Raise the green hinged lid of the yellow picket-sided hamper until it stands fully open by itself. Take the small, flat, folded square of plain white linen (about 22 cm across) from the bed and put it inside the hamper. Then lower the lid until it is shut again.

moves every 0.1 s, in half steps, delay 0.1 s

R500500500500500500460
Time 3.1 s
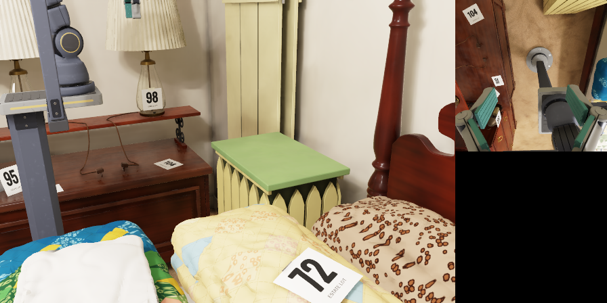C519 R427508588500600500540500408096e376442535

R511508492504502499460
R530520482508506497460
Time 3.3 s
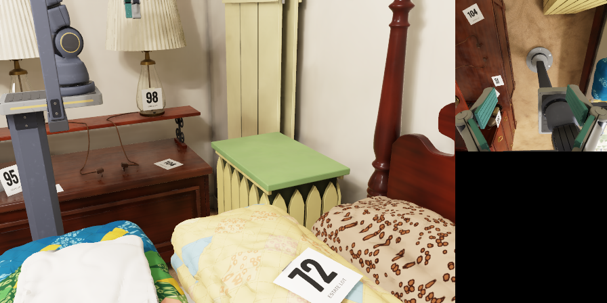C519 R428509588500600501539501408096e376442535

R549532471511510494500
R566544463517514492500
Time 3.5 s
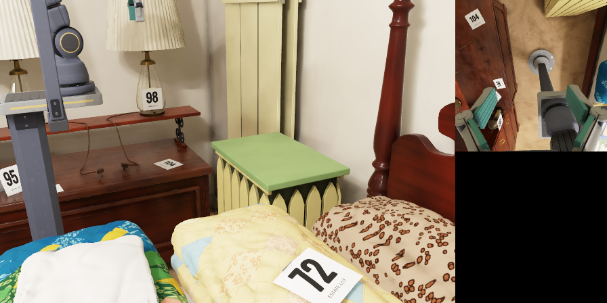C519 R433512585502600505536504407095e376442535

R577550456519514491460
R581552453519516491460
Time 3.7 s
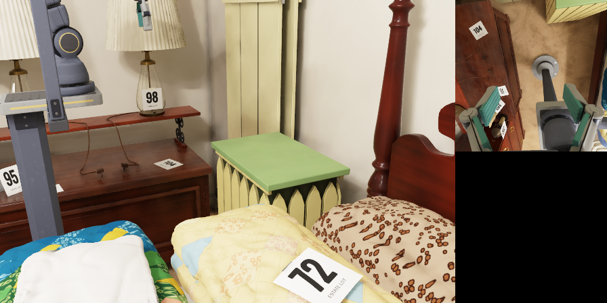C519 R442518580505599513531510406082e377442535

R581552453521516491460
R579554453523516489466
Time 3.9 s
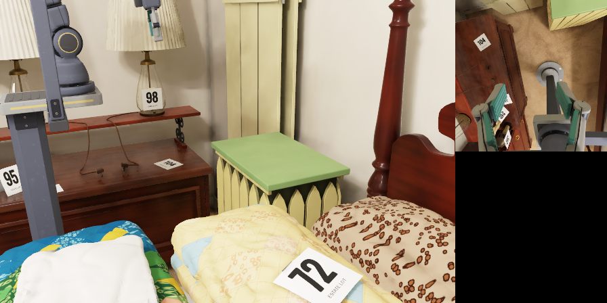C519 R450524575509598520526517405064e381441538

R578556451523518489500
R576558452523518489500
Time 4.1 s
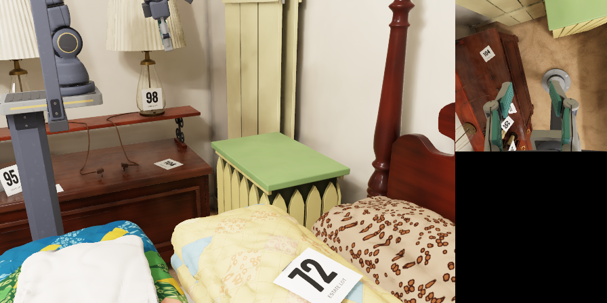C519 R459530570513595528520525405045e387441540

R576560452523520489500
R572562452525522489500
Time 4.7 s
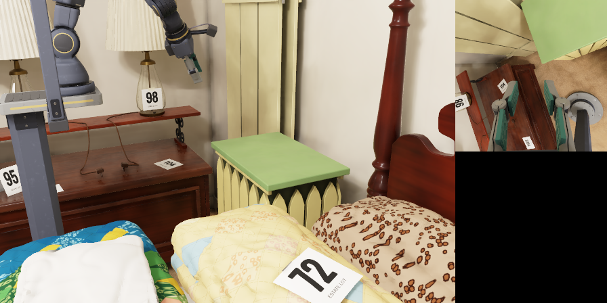C519 R480551555533581549503551414039e419447548

R540564464528522486500
R532564466529522488500
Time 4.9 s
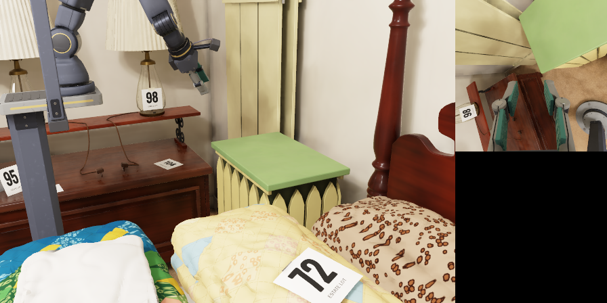C519 R484558551541574554499560420039e430453545

R524562469529522488500
R518562469528522486500
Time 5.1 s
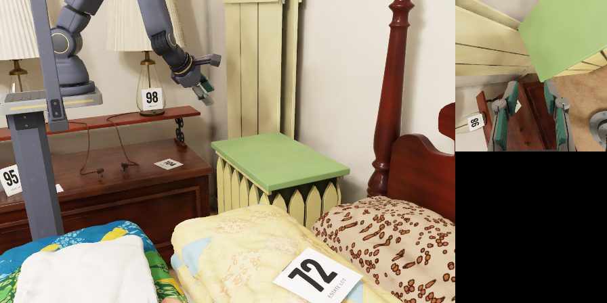C519 R487565547548565558495568427039e440460541

R514562470526522486500
R510562472527524488500
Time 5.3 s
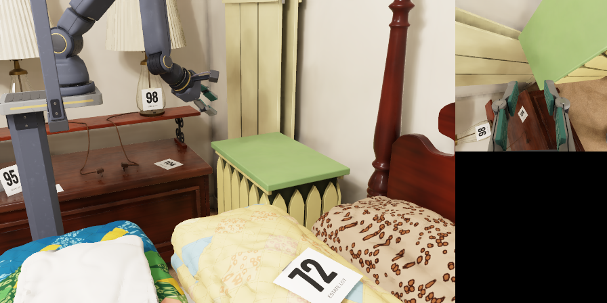C519 R489572544557557560493576435039e449469534

R505560475529522490500
R503558477529522490500
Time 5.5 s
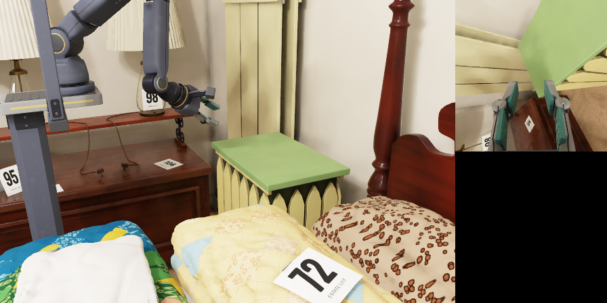C519 R489578541564548561491583444039e455479527

R501558478527522488500
R499558480527522488500
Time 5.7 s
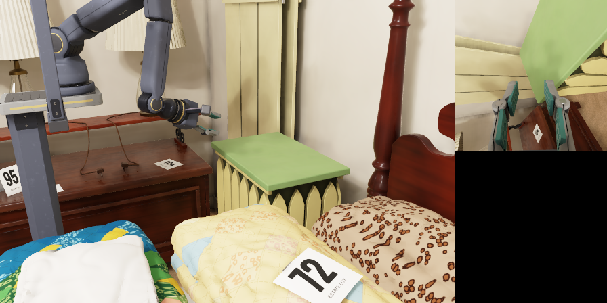C519 R490585539571538559491588454039e458490520

R500556482529522490500
R500556484527520490500
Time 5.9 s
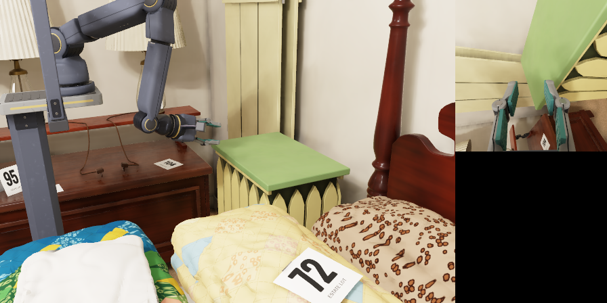C519 R490591537577529557491593465039e460502514

R500554486527520488500
R503552490527522488500
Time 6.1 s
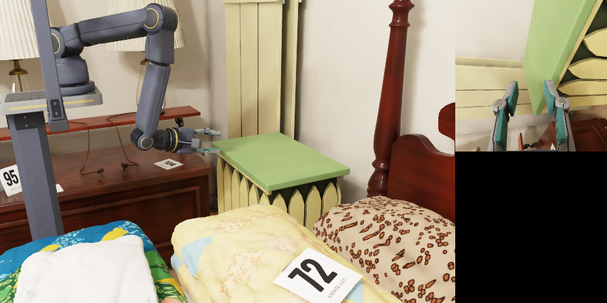C519 R490597535582519554493597475039e460513508

R505550491527522490500
R507546495527520490500
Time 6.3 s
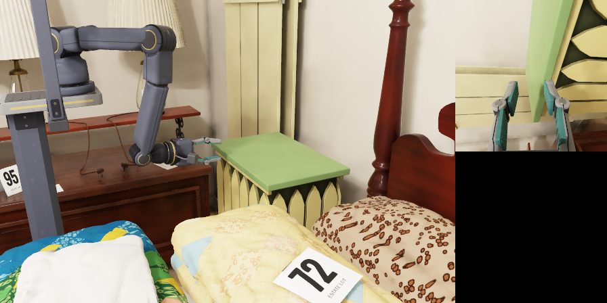C519 R490603534587510548496599486039e458524504

R508538497523518491500
R508528501515514494500
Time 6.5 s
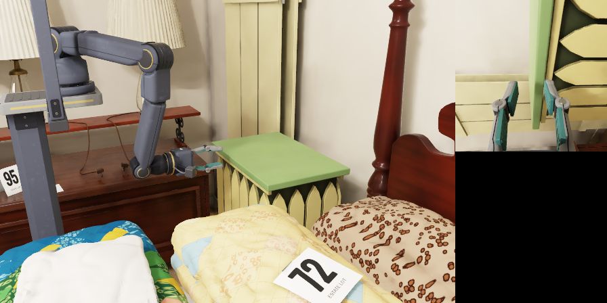C519 R491607534591503542499600496039e456533502

R506516501510508499500
R502506500
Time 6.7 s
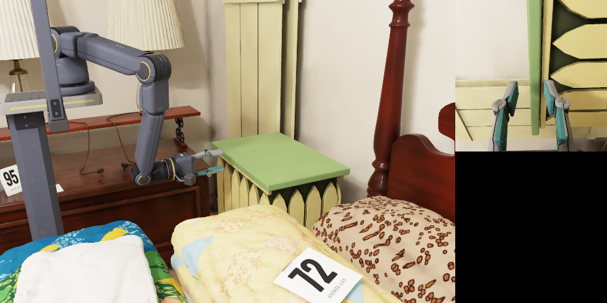C519 R492609534592500539500600500039e455537502

R500502500500500500500
hold
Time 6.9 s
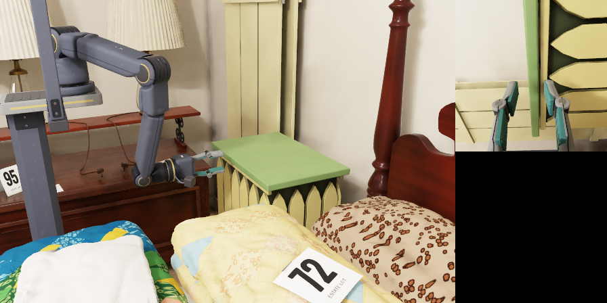C519 R492609534592500539500600500039e455537502

hold
hold
R513500506
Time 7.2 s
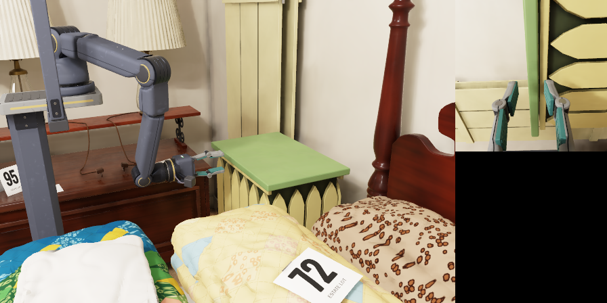C519 R492609534592500539500600500039e455537502

R526500511
R530498514
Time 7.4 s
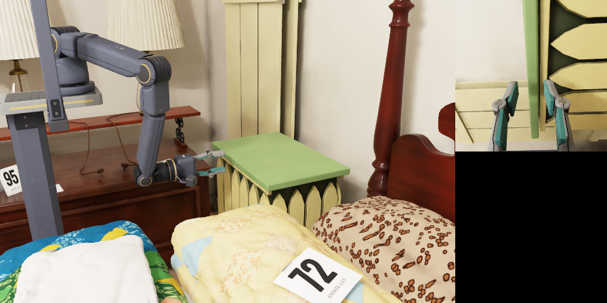C519 R495609535592500539500600500039e456537503

R530500514
R528500512
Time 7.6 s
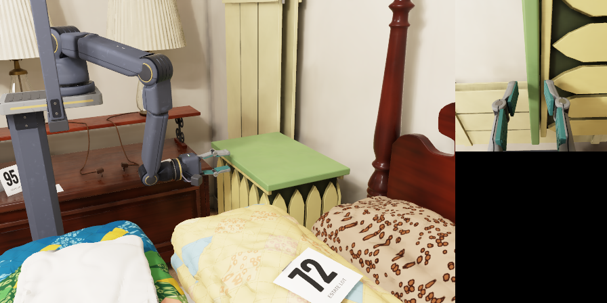C519 R498609537592500539500600500039e456536504

R523496509
R513484504499500504500
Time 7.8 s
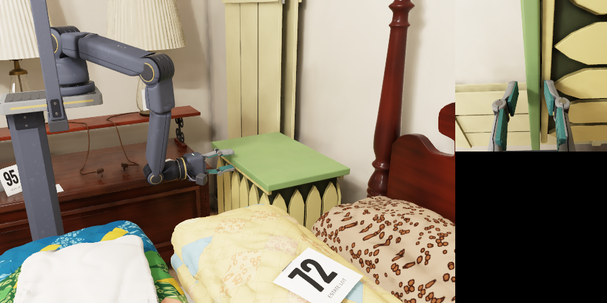C519 R501609538592500539500600500039e457536505

R506472503495500509500e511454509
R511458505495500511500e514432512
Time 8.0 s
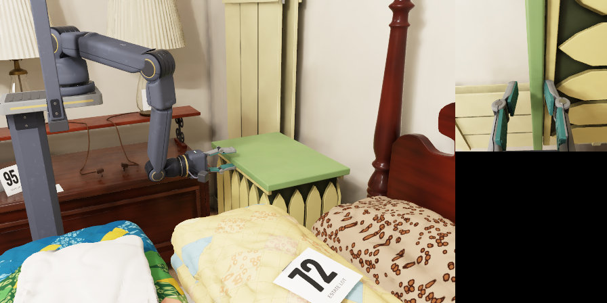C519 R501607538592504539496600498040e458531506

R519444508494500513500
R528434512492500517500
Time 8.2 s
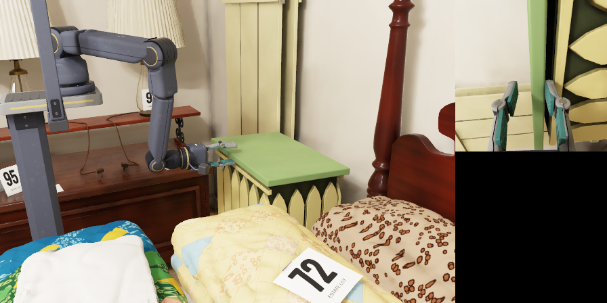C519 R503601539591511539490599496040e460522507

R532424514492500519500
R534412516491498521500
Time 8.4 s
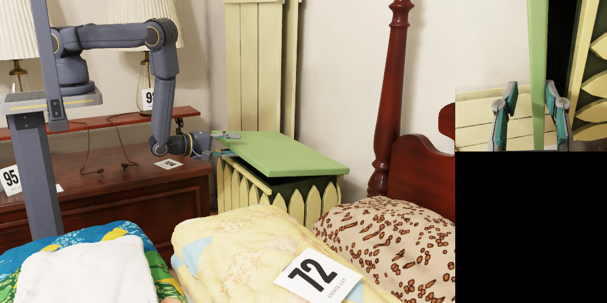C519 R505594540590520538482598492040e460509510

R536404515489500524500
R541402519489500526500
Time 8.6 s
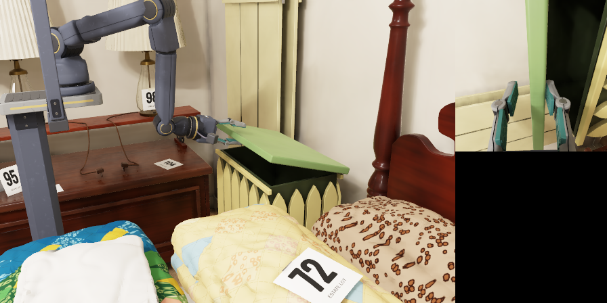C519 R509584541588530537472595488040e457492515

R547404522489500526500
R556410525489500526500
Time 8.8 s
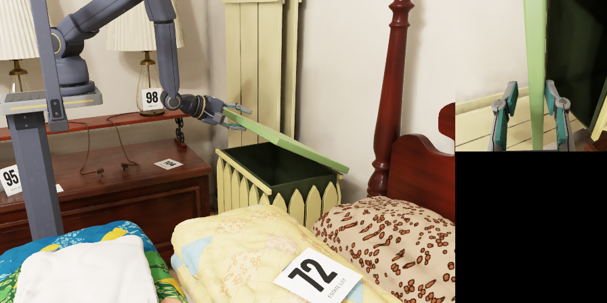C519 R513574543584541536462591484039e452477522

R562414530489500526500
R569420533489500526500e453438528
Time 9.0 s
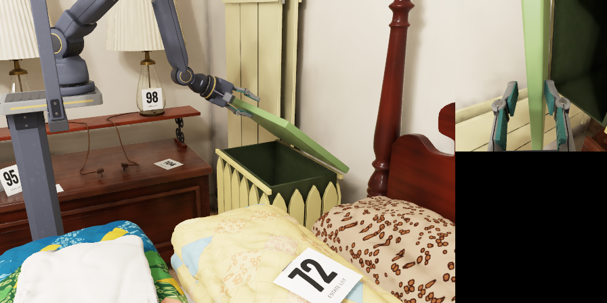C519 R520565546579552534453586479039e446467528

R569430533491500523500
R555450523492500517500
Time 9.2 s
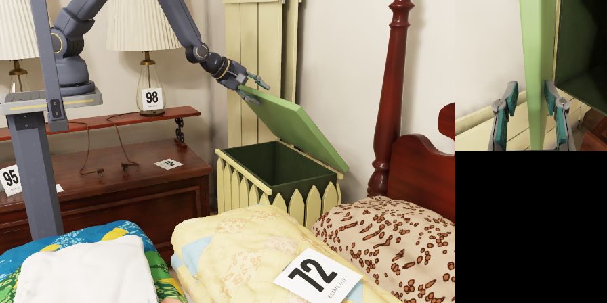C519 R527558550573561532444580476039e442463528

R539470517495500511500
R528480512497500508500
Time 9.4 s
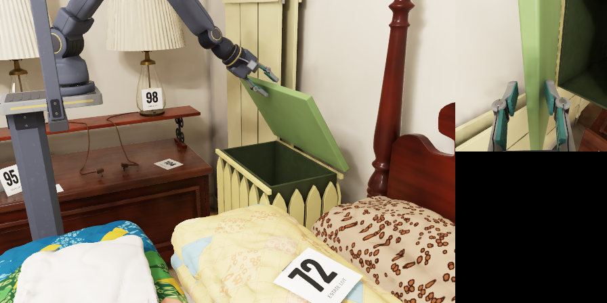C519 R531555551570565530440576474039e441463527

R524488515497500508500
R530482510497500506500e506548410
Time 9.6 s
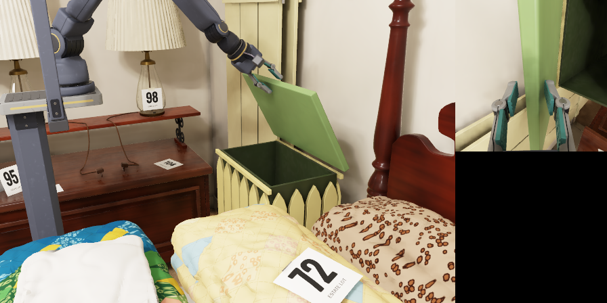C519 R534554553567568529437573473039e441466521

R535476507497500506500e511556416
R554470515496502513500e529560460
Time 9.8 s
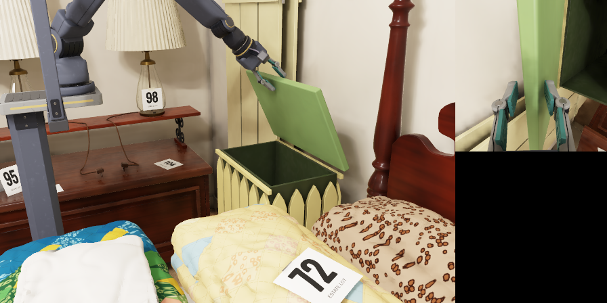C519 R537551554565571527435571472039e443472511

R572468529493500521500e555568507
R575474532491498523500
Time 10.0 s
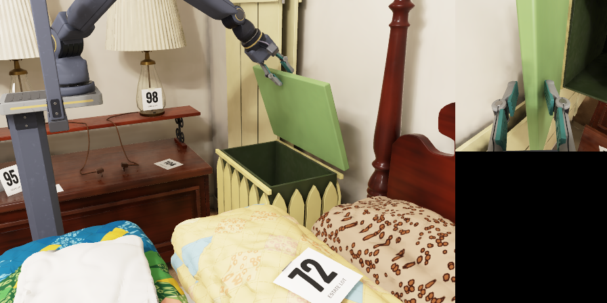C519 R545548557559577525429564470039e448479511

R565482532492498519500
R554490525494500515500
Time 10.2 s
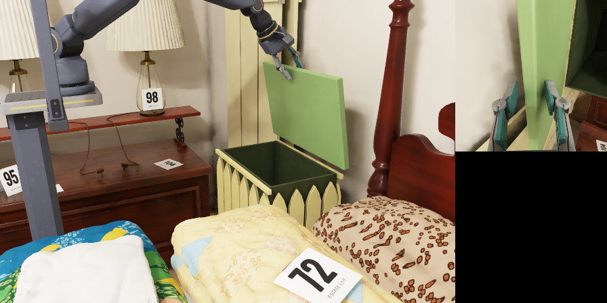C519 R552545560552582523425557467039e455486517

R545494518495502511500
R538498515495502509500
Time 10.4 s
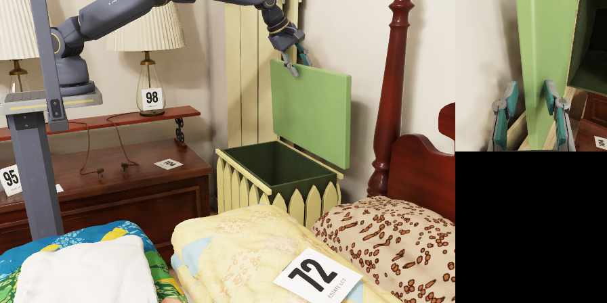C519 R557545562548585521422552467039e460491524

R532498512495500507500
R519500508497500504500
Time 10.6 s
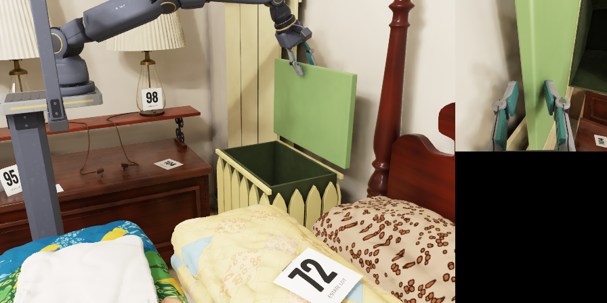C519 R560545564545587519420549465039e463496531

hold
hold
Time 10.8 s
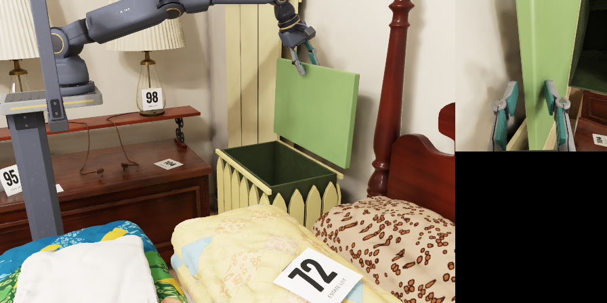C519 R561545564544588519419547465039e464497534

R491482495501502496540
R478464489501502496540
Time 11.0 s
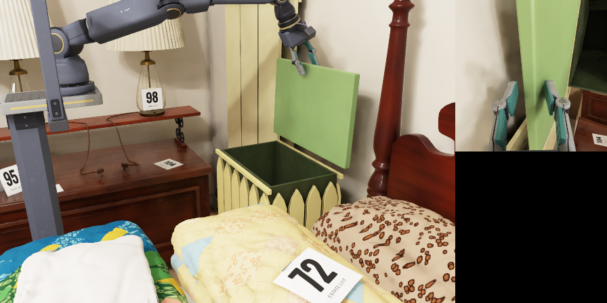C519 R560543564544588519420548465039e463495532

R466460472500506498540
R458468459496512501540
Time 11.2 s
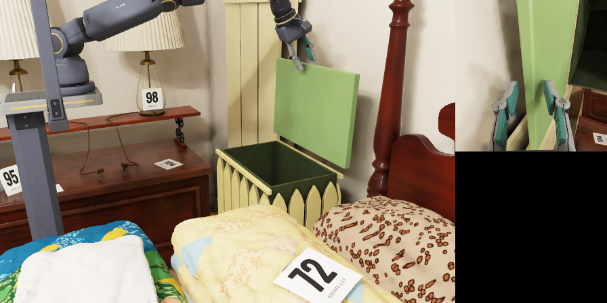C519 R557539561546587518419549467043e460490527

R449480438492522501540
R441492419488530504540
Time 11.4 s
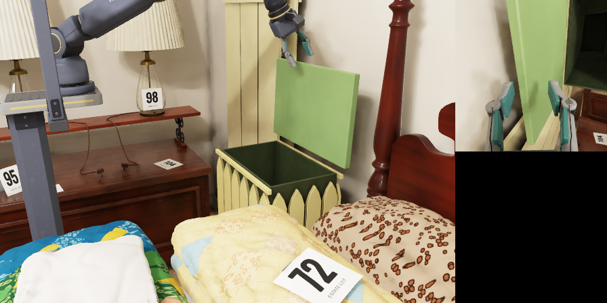C519 R551536555547588512417548472059e455482522

R440504409488532504537
R440512409490532501500
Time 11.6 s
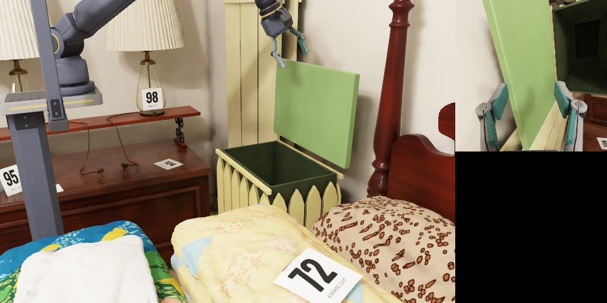C519 R544536545547588502414546480077e449476518

R442520409492530501500e448446485
R442526411492528501500e451444509
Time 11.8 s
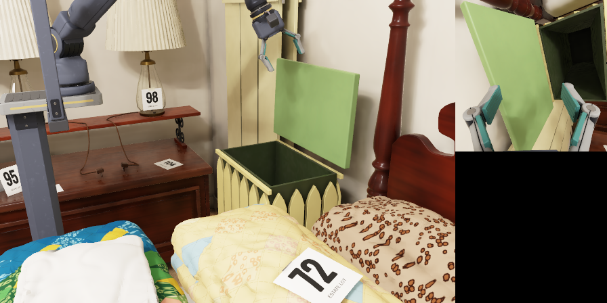C519 R538539535547588494412546489094e443470515

R442528411494528501500e456446522
R442528413494528499500e463456527
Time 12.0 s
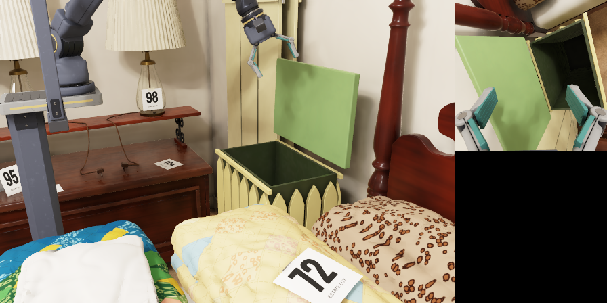C519 R532542525546588487411546497096e438464518

R442528413494526499500e468466518
R440530413496526499500e474474516
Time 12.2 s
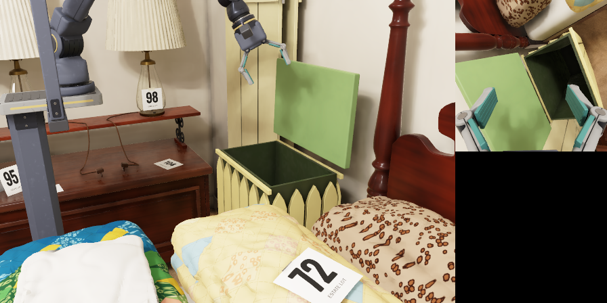C519 R525545516545587481412547505096e434460520

R440532415498526498500e479480511
R439532417498524498500e482486504
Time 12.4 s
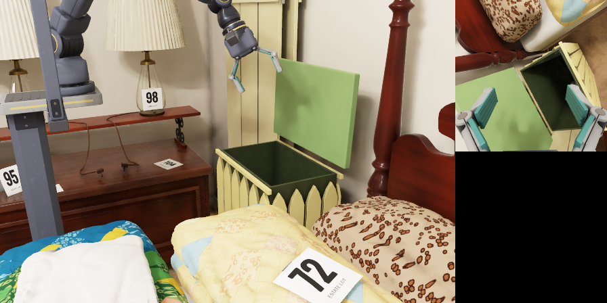C519 R518548506544587476413548514096e432457521

R437530418498524500500e487488508
R435530418498524500500e491492507
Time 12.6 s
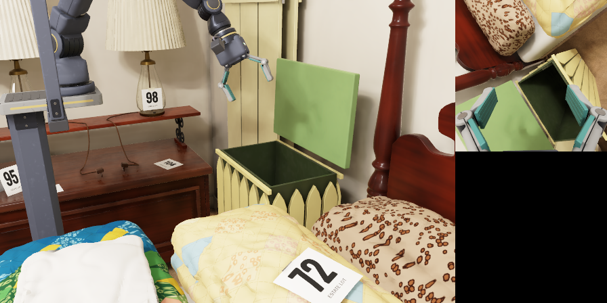C519 R511552497542586471415548521096e430456522

R435530420500522498500e492494501
R433530420500522498500e496498497
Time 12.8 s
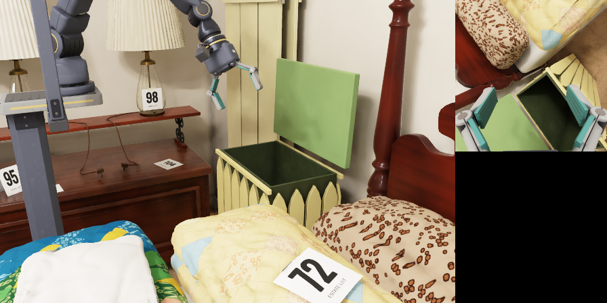C519 R504555488540586468418549528096e429456522

R431530422499524496500e497500494
R431530422499524496500e501504494
